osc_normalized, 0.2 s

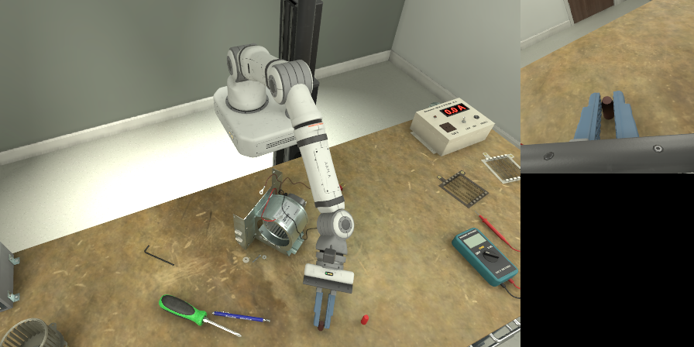R 227 835 30, 53 71 -47, 80 -60 -2, 13. Camera 475 1056 863, -27 -62 -74, -91 41 -1

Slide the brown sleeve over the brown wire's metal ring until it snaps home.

[0.012, 0.012, 0.011, -0.121, 0.069, 0.000, 0.82]
